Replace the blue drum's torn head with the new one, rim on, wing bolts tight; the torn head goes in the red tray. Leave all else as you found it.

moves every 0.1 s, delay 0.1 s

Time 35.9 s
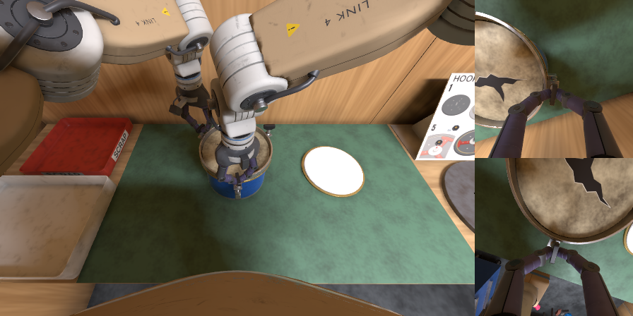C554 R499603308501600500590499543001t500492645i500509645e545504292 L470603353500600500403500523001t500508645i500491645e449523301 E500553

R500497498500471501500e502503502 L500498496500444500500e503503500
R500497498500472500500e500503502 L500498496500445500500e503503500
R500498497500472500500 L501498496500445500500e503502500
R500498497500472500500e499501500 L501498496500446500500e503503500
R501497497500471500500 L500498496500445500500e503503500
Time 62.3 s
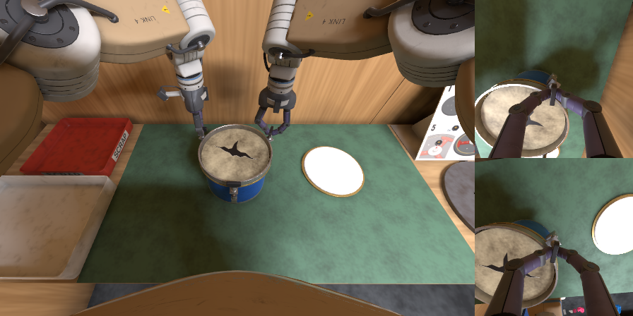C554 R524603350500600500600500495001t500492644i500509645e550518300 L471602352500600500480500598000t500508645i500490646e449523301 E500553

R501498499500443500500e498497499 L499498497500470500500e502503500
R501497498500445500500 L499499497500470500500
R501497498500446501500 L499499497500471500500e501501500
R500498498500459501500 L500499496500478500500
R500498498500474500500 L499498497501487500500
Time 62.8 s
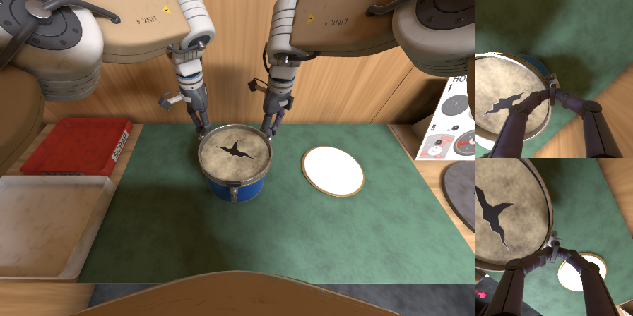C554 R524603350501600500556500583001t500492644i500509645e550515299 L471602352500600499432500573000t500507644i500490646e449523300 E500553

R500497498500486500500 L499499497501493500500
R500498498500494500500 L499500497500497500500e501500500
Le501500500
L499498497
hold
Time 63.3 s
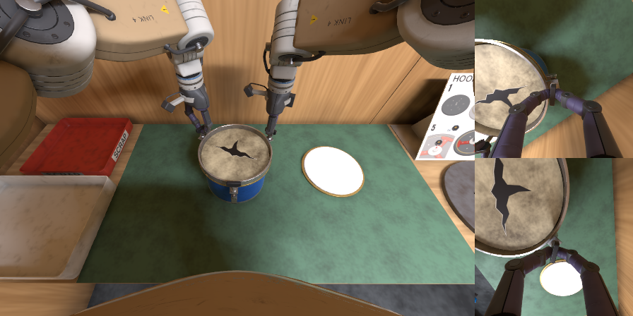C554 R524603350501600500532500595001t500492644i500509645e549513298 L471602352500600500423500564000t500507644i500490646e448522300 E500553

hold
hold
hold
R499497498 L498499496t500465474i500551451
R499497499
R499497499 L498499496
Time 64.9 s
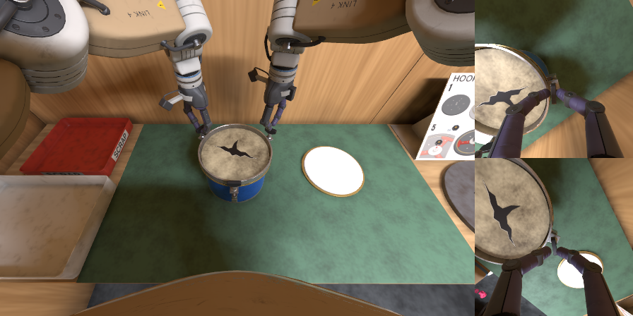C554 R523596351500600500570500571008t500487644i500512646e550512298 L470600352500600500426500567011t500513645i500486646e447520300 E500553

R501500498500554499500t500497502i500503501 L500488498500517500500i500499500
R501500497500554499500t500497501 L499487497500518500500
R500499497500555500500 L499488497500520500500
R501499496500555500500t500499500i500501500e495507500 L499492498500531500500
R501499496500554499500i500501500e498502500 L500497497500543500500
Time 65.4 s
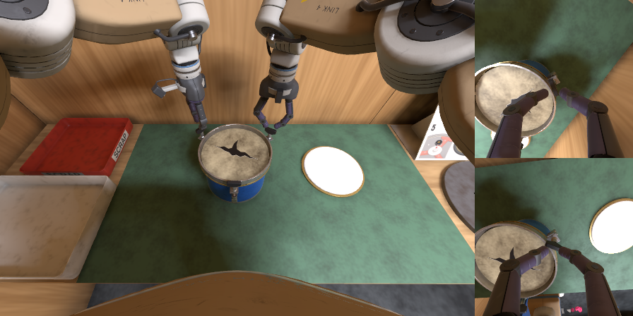C554 R523597351499600500597501478016t500483646i500515646e546520299 L470595352500600500454500589017t500517646i500484646e448515299 E500553

R502499497500554499500e498502500 L500498497500550500500e500498499
R501499497500555500500e498502500 L499499498500552500500e501501500
R501499497500555500500e499502500 L500499498500551500500e502504501
R501499497500555500500e498503500 L501499496500549500500
R501499497500554500500e498503500 L506499487500537500500e497498500
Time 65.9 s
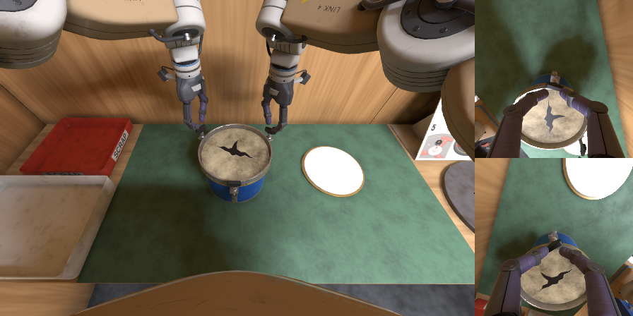C554 R524597351500600500533500406016t500483646i500516647e547519299 L470595351500600500543500590017t500517646i500484646e447513298 E500553

R501499497500555500500e498503500 L511499476500525500500e492494500
R501499497500555500500e498503500 L516500468500519500500
R501499497500555500500e498503500 L520500463500518500500
R501499497500555500500e497504500 L522499459500517500500
R501499497500555500500e497504500 L524499456499517500500
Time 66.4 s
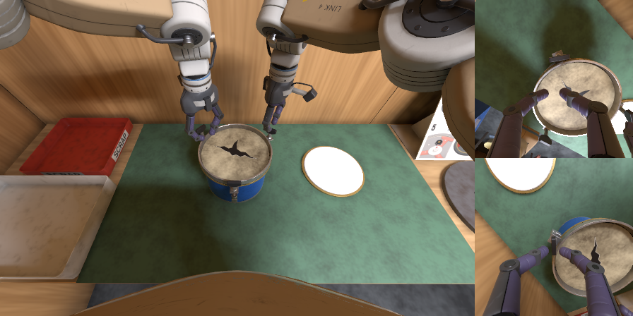C554 R524597351500600500437500422017t500483646i500516647e547519299 L479595337500600500578500562017t500517646i500484646e443507297 E500553

R501499497500554500500e498502500 L525501455499517500500
R501499497500554500500e498502500 L525500456499517500500
R501499497500556500500e498502500 L523500457499518500500
R500499497500554500500e497503500 L520500462499517500500
R500499497500554500500e497501499 L518500468499517499500
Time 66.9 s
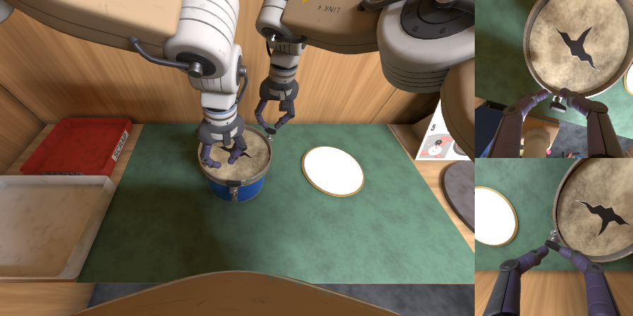C554 R524597351500600500401500513017t500483646i500516647e547519300 L491596315499600500594500534017t500517646i500484646e445502294 E500553

R501499497500554500500e498503500 L515500473499520499500
R501499498501555500500e497505500 L509499483499532500500
R500499498501555500500e498503500 L503498494500544500500
R500499497500554500500e497501499 L499499498500549500500
R501498497500555500500e495504499 L499499499500551500500
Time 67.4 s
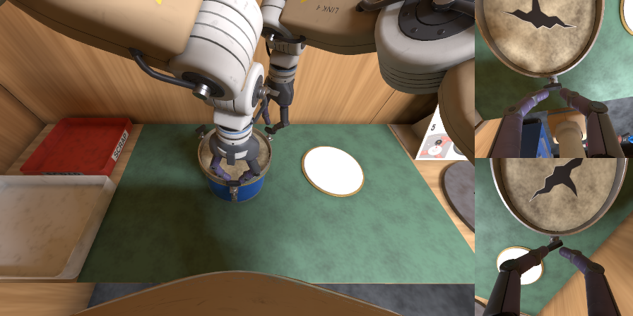C554 R523597351500600500458500591017t500483646i500516647e546520300 L497596306500600500597500476017t500517646i500484646e450499290 E500553

R500498498500555500500e494507500 L500499499500552500500e503497497
R500501498500553500500e494509501 L500499499500551500500
R500510497500540500500 L499499499499550500500e499502502
R501517497500525500500 L499499499500548500500
R501512497501512500500 L500504499500537500500e500506504
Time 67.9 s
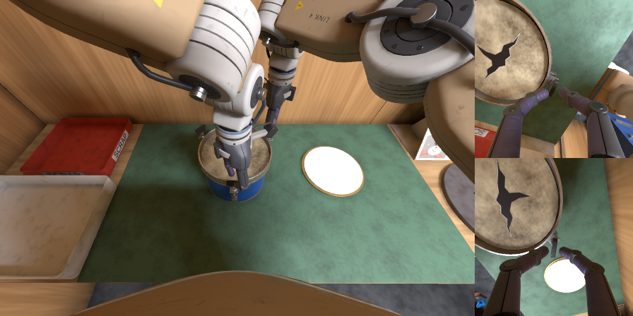C554 R523600351500600499543501590017t500483646i500516647e544523300 L497596306500600500537500407017t500517646i500484646e451497288 E500553

R500503497 L500509499500525500500e501511508
L500510499500519500500e500513509
R500499497 L499509499500517500500
L499508499500510500500
L500506499
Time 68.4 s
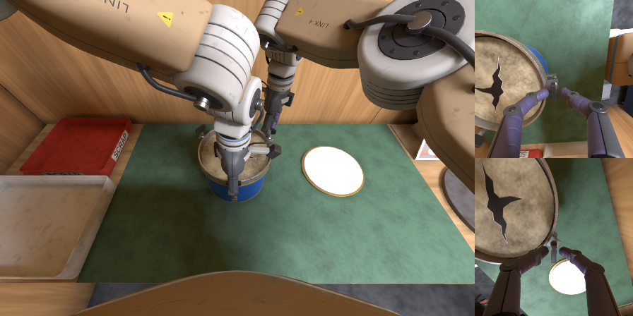C554 R523602351500600500549500587017t500483646i500516647e545525300 L497601306500600500494500400017t500517646i500484646e451500290 E500553

L500503498
hold
L500499499
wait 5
R501499496 L500499500
L500499501
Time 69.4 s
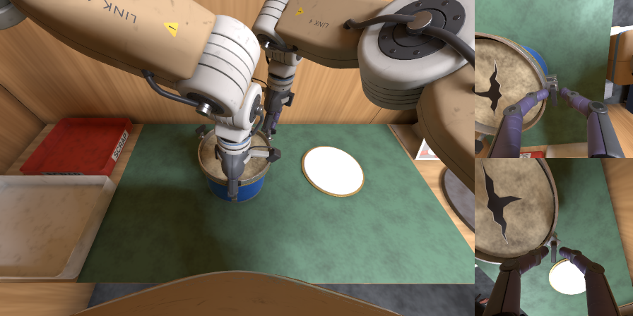C554 R523602351500600500549500587017t500483646i500516647e545525300 L497602306500600500493500400017t500517646i500484646e452501291 E500553

hold
R501499497
hold
Rt500504500i500495500 Lt500495500i500504500
R501500497500498500500 L499498498500498500500
R501501497500496500500t500504500i500495500 L498498497500496500500t500495500i500504500
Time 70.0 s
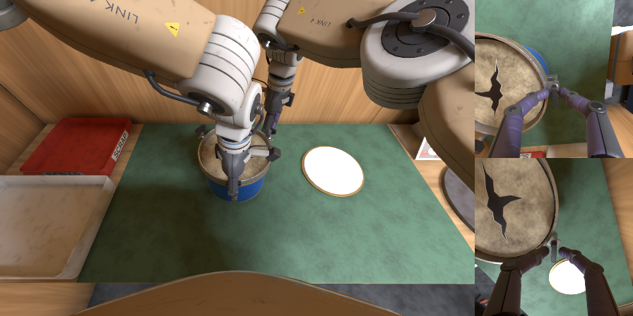C554 R524602351500600500549500587012t500485646i500514647e545525301 L497602306500600500494500400013t500514646i500485646e452502291 E500553

R500500497500492500500t500504500i500495500 L498498497500492500500t500495500i500504500
R500499497500486500500t500504500i500495500e501498500 L499498498500486500500t500494500i500504501
R500499497500471500500t500501500i500499500 L499499499501472500500t500499499i500502500
R501499497500455500500t500513493i500478488 L500499499501458500500t500486492i500520489
R501499497500447500500t500528482i500459470 L500499499500451500500t500471481i500540471
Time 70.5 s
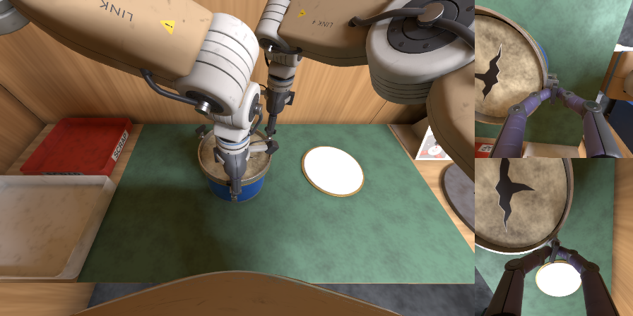C554 R524603351500600500516500599006t500489646i500511647e546524301 L496602306500600500527500404006t500511646i500489647e450502292 E500553

R501499497500445500500t500537471i500449451 L500498499500448500500t500461470i500550452
R501498497500445500500t500536473 L500498498500448500500i500549454
R501497497500445500500i500450453e501499500 L500498498500448500500t500463472i500549455
R501497497500446500500i500451455 L500497498501449500500
R501498497499445500500e497503500 L500497498501448500500
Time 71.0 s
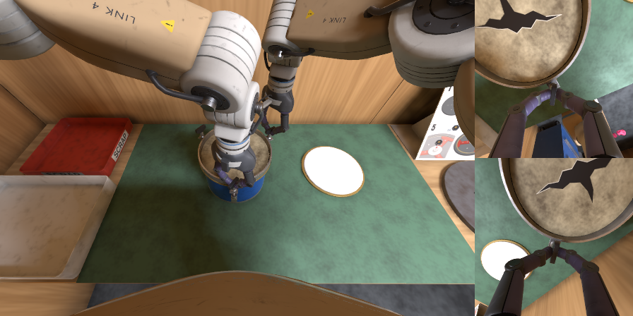C554 R524603351500600501425499566000t500492644i500508645e550518300 L496602306500600499594500465001t500508645i500490645e448508296 E500553

R501498496499444499500e495505500 L500498498500448500500
R501498496500445499500e495505500 L500498498500449500500
R501498496500444499500e495504500 L500498498500448500500e500505502
R501498497500445499500e495503500 L500497498500448500500e500500500
R501498497500445499500e495504500 L500497498500448500500
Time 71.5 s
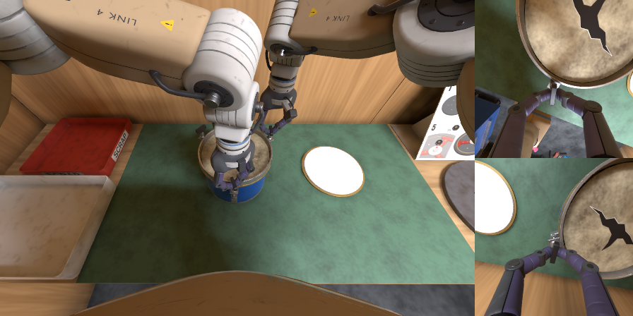C554 R524603351499600500405499469000t500492644i500508645e551518300 L497602305500600499582500557001t500508645i500490645e447513298 E500553

R501498497501445499500e495503500 L500497498500449500500e500501500
R500498497501444499500e496503500 L500497498501448500500
R500497497501444499500 L500497498501448500500e501498499
R501498498501444500500e495501499 L500497498500447500500
R501498498501444500500e497504500 L500497498500448500500e501498499
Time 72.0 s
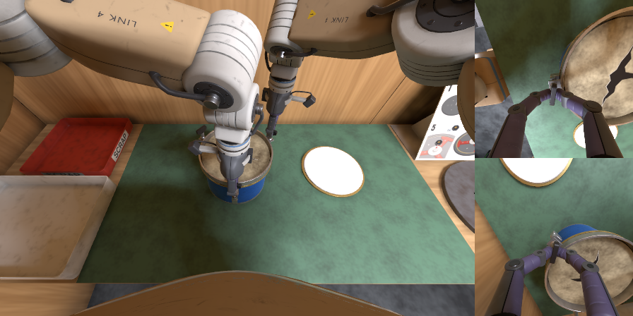C554 R524603350500600499477499403000t500492644i500508645e550518300 L497602305500600500500500600001t500508645i500490645e447513298 E500553

R500497498501445500500e497503500 L500497499500448500500
R501497498501446500500e497503500 L500497499500449500500e501498499
R501498498501445500500e498502500 L500497499500449500500
R501497498501444500500e498502500 L499497498500448500500e500500500
R500497498500444500500e498502500 L499498498500448500500e500499500
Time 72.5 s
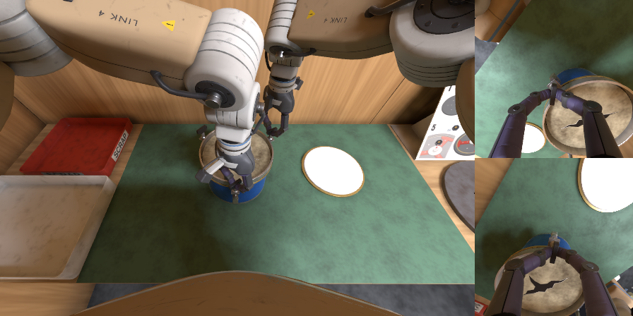C554 R524603350500600499571500429000t500491644i500508645e550518300 L497602305500600500419500558001t500508645i500490645e447513298 E500553

R500498498500444501500e498502500 L499497499501447500500e501498499
R501498498500445501500e499503501 L500498498501449500500e502500499
R501498498500444500500e500504501 L500498498500448500500
R500498498501445500500 L499497499500449500500e500500500
R500497498500445501500e500496499 L499497499500448500500
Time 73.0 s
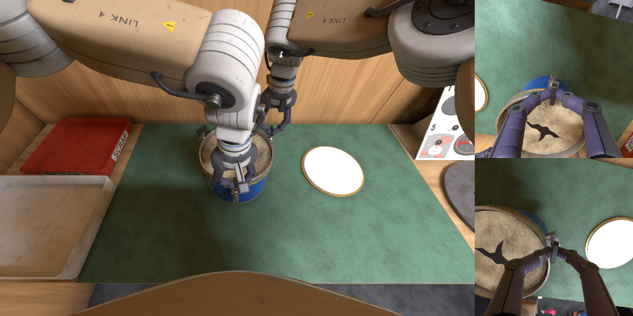C554 R524603350501600500597500525000t500492644i500508645e550518300 L497602305500600500406500466001t500508645i500490645e447513298 E500553

R500497498500445501500 L499497498500448500500
R500498498500446500500 L500498499500449500500e499505502
R500498497500459500500 L500498498500461500500t500464474i500549454
R500498497500472500500 L500498498501474500500e499518506
R500498498500485500500 L500497499500486500500e498524508
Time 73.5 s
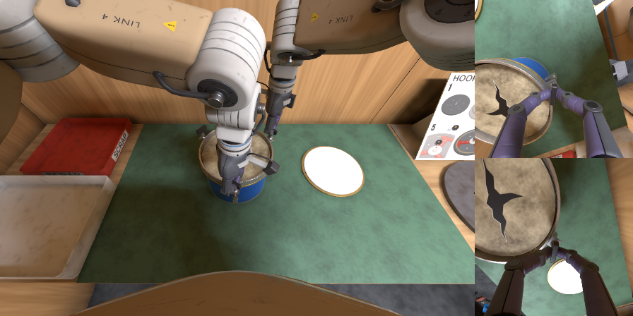C554 R524603350501600500542500591000t500492644i500508645e550514299 L497602305500600500462500408001t500508645i500491645e447515299 E500553

R500498498500493500500 L499497500500494500500
hold
L500498499500500500500
hold
R500498498
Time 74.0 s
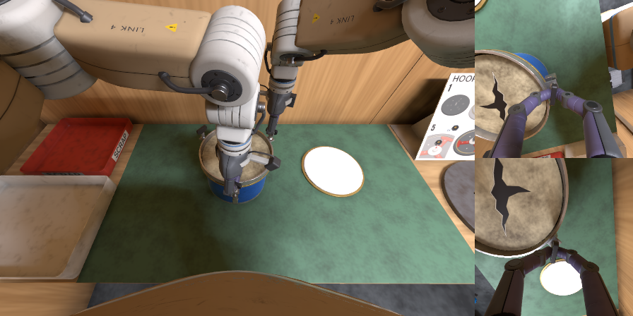C554 R525603350501600500533499594000t500491644i500508645e550513299 L497602305500600500471500404001t500508645i500491645e447521301 E500553

Rt500529481i500457466 Lt500470480i500543466
R500497498499504501500t500512494i500480490 L500497499501504500500t500487494i500520490
R500495498500508501500t500499500i500500501 L500495499501509500500t500501500i500499500e500490497
R499487498500513500500t500497500i500502500 L500488499500514500500t500503500i500497500e499479494
R499479498500519500500t500496499i500504499 L499480499500520500500t500503499i500496500e499469490
R499483498500532500500 L499484499500533500500t500502499e500471489
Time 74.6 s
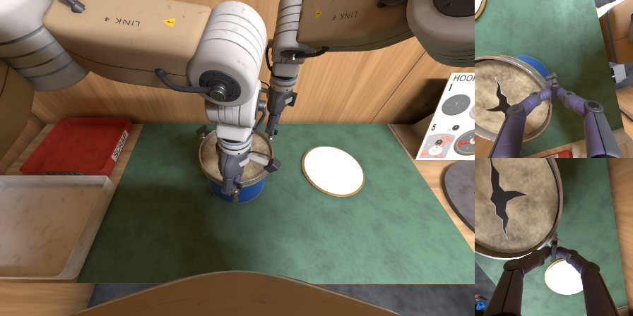C554 R524600350500600500544500590006t500488645i500511647e550512298 L497600305500600500460500409006t500512646i500489646e447517299 E500553

R500493498500545500500t500499500i500503500 L499494499500547500500t500503500i500497500e501481491
R500499499500552500500t500498501i500503501 L500498499499554500500t500503501e501488494
R501500499500555499500t500498502i500503501 L499499499499556500500t500503501i500498501
R500499498500555499500 L499499499500556500500i500498501
R500499497500553500500t500498501 L499499498500556500500
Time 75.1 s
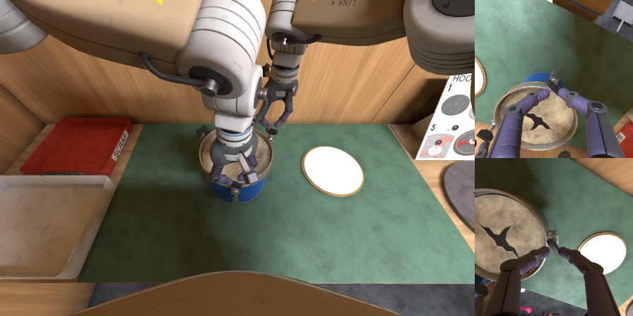C554 R524597351500600500595500530014t500485645i500515646e550515299 L497597305500600500405500469014t500516646i500485646e447506295 E500553

R501499497500554500500 L500498499500556500500
R501499497500555500500e494510501 L500499499500556500500
R500499497500553500500e495503499 L500499499500555500500
R500499497500554500500e498499499 L500499498500556500500
R500498497500554500500e498502500 L500498498500556500500
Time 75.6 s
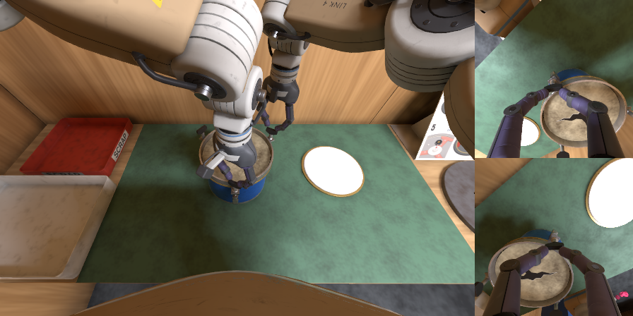C554 R524597351500600500576500436016t500483646i500516646e548519300 L497597305500600500425500566016t500517646i500484647e449501292 E500553

R501498497500555500500e497503500 L499498499500557500500
R501499497500555500500e498502500 L499499499500557500500
R500499497500554500500e498501500 L500499499500555500500e502498498
R500499498500555500500e498502500 L500499499500556500500e500502501
R500499498500554500500e497503500 L500499499500555500500e500501501
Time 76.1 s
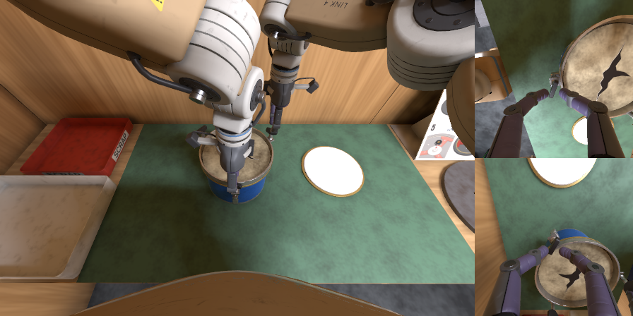C554 R524597351500600500486500401016t500483646i500516646e548519300 L497597305500600500519500598016t500517646i500484647e451497289 E500553

R501499497500555500500e498503500 L499498499500556500500e501501500
R501499497500554500500e498502500 L499498499500556500500e500502501
R501499497500555500500e498502500 L500499499500557500500e500503502
R500498497500555500500e497503500 L500499498500557500500e500502502
R500499498500554500500e497502500 L500499498500555500500e500502502
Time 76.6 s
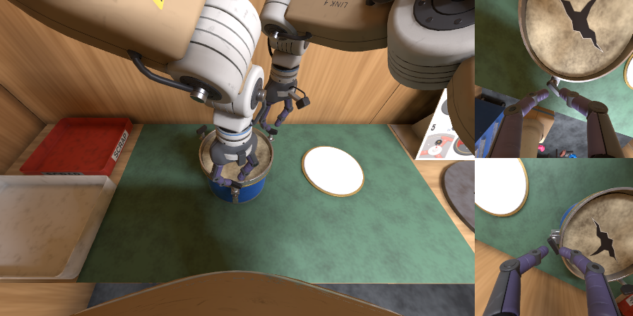C554 R524596351500600500408500460016t500483646i500516646e548518300 L497596305500600500594500533016t500517646i500484647e451497289 E500553

R500499498500554500500e497502500 L500499499500555500500e499502501
R500499497500555500500e498503500 L500499499500557500500e500501500
R500499497500554500500e498503500 L499498499500556500500e499501501
R501499497500554500500e498502500 L499498499500556500500
R501499498500554500500e498503500 L500499499500555500500e500501501
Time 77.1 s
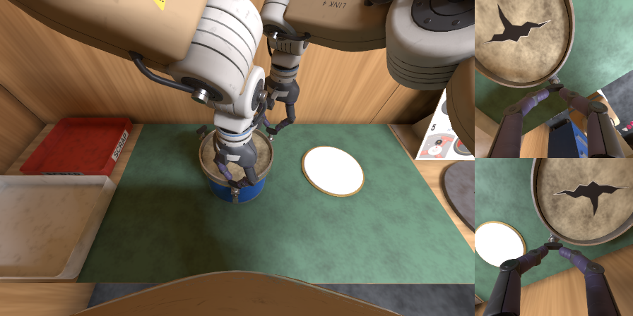C554 R524596351500600500418500557016t500483646i500516646e548518300 L497596305500600500576500435016t500517646i500484647e451498289 E500553

R500499498500554500500e497503500 L500499498500555500500e499503503
R500499498500554500500e497504500 L500500499500554500500e499503503
R500498497501553500500 L499508499500542500500
R500500497501553500500e495508501 L499516499500528500500e503514508
R501507497500540500500 L500513498500513500500e501514509
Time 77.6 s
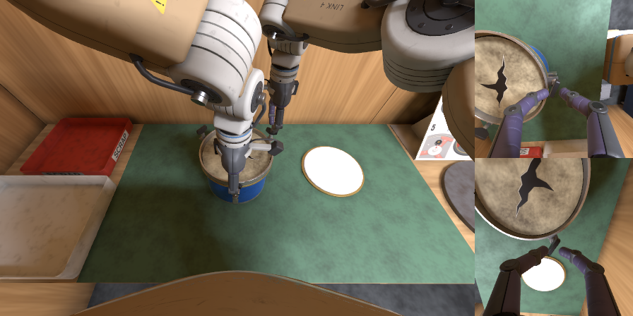C554 R524596351500600500504500600016t500483646i500516646e547520300 L497598305500600500490500400016t500517646i500484647e451498289 E500553

R501515497500526500500 L500505499
R500513497500513500500 L500500499500501500500
R500506497500505500500
R500501497
hold
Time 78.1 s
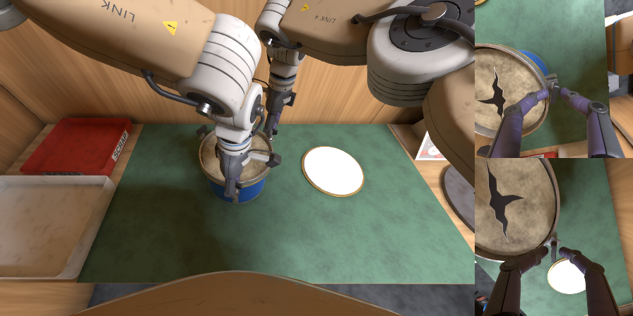C554 R524602351500600499546500589016t500483646i500516646e546524301 L497602305500600500478500402016t500517646i500484647e451502291 E500553

hold
R502500497500499500500t500505500i500496500 L500498499500498500500t500496500i500505500
R502500497500496500500 L500499498500496500500
R502500497500491500500t500505500i500496500 L500499498500491500500t500495500i500505500
R501499497501485500500t500505500i500496500 L500499498500485500500t500495500i500505500
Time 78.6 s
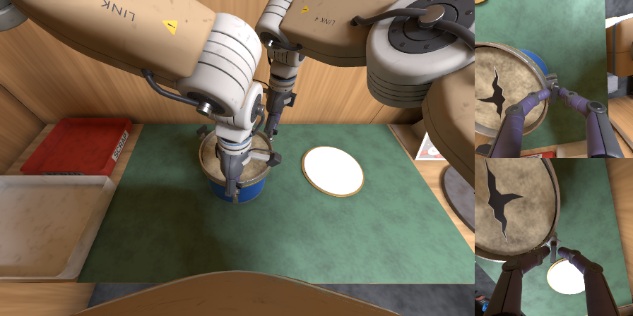C554 R524602351500600499544501590010t500487646i500513646e547525301 L497602305500600500481500402010t500514646i500487647e451502291 E500553

R501499497501469500500t500501500i500496500 L500499499500470500500t500495500i500501500
R501499497500453500500t500500499i500496500 L500499499501456500500t500493496i500513494
R501499498500446500500t500510496i500489495e504488498 L500499499501448500500t500477487i500535478
R500499498500445500500t500527486i500467480 L500499499500447500500t500465475i500549458
R500498497500446500500t500539474i500453460e500496499 L500498499500448500500t500463472i500550453
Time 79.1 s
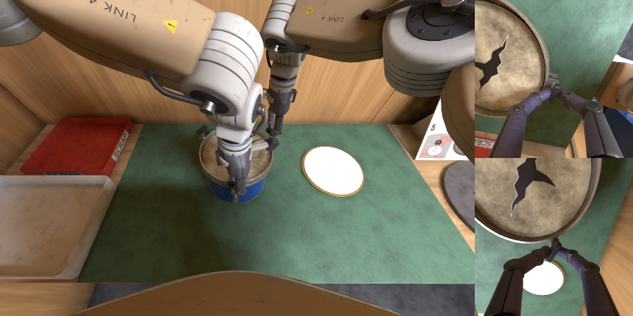C554 R525602351500600500480500598006t500488646i500510647e550520301 L497602305500600500542500409004t500510645i500490646e450505294 E500553

R500498497500445500500t500539470i500450453e499501500 L500498498500448500500t500463472i500550454
R500498497500444500500i500449452e499501500 L499498498501447500500
R500497497500444500500t500537471e498502500 L499497498501447500500
R500497498500445500500t500537472 L499497499500448500500
R500498498500446500500e496503500 L500498499500449500500
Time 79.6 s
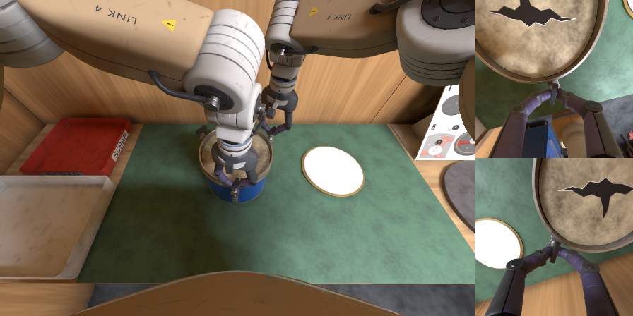C554 R525602350500600500406500533001t500492645i500510646e551518300 L497602305500600500599500484001t500509645i500491646e448511297 E500553

R500498497500445500500e496506501 L500498499500448500500e500501501
R500498497500445500500e497505501 L500498499501447500500
R500497497500445500500e497502500 L500497499501448500500e500498499
R500497497500443499500e497501499 L500497499500447500500
R500497497501444500500e497502499 L500497499500448500500e499499500
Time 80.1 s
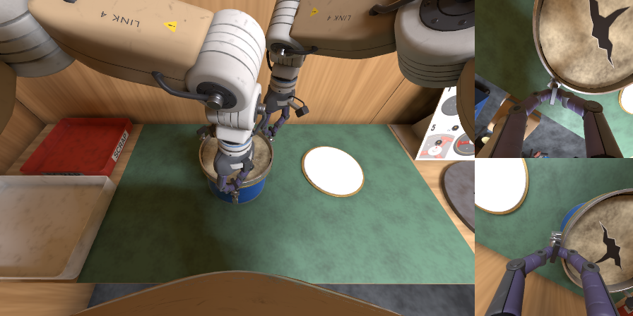C554 R525603350499600500422499437001t500492645i500510646e551518300 L497602305500600500569500572001t500508644i500491646e448513298 E500553

R501498497500445500500 L500498499501447500500
R501498498500446500500e497502500 L500498499501448500500e500498499
R501497498501445500500e496503500 L500497499500448500500
R500497498501444500500e497504500 L499497499500447500500e500497499
R501498498500444500500e496503500 L499498499500447500500
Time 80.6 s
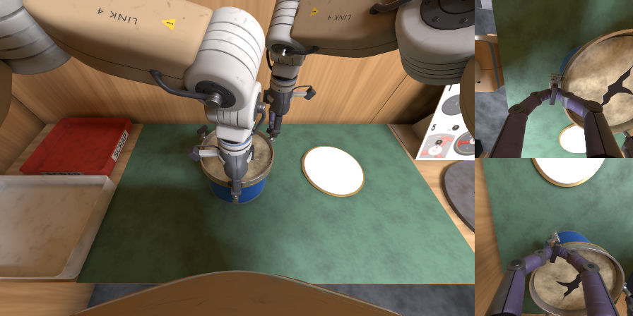C554 R525602350499600500513500401001t500492645i500510646e551517300 L497602305500600500480500598001t500509645i500491646e448513298 E500553

R501498498500444500500e497503500 L499498498501447500500e500500500
R501498498501445500500e498502500 L499498499501448500500e500500500
R500497499501445500500e498502500 L499498499500448500500e501498499
R501497499501444500500e497502500 L499498499500447500500
R501498499500444500500 L499498499500447500500e500502501
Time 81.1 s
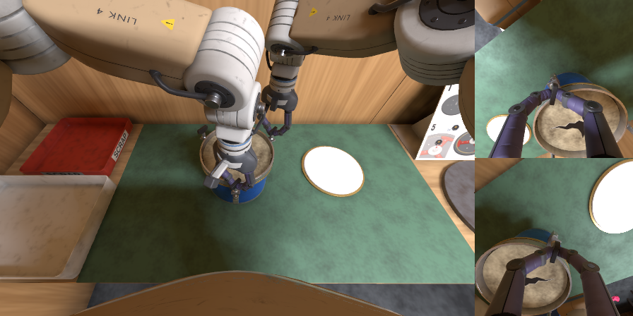C554 R525602350500600499592500460001t500492645i500510646e551518300 L497602305500600500408500538001t500508644i500491646e447512298 E500553

R501498499500444500500e498501500 L499498498500447500500e500499500
R500497499501445500500e498502500 L499497498500448500500e501499499
R500498499500445501500 L499498498500448500500e501499499
R500498499500444500500 L499498498500447500500
R500497498500446500500 L498498498500449500500
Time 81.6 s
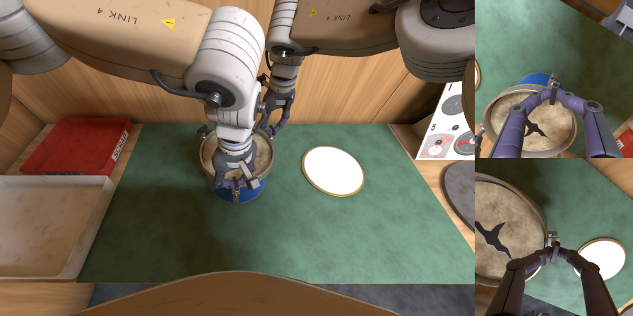C554 R525602350500600500582500558001t500492645i500509646e550516300 L497602305500600500416500445001t500508644i500491646e447512298 E500553

R500498498500458500500 L498498498500461500500
R500498498500474500500 L499498498500476500500
R499498499500486501500 L499498498500487500500
R499498499500494501500 L499498498500494500500
L499498498
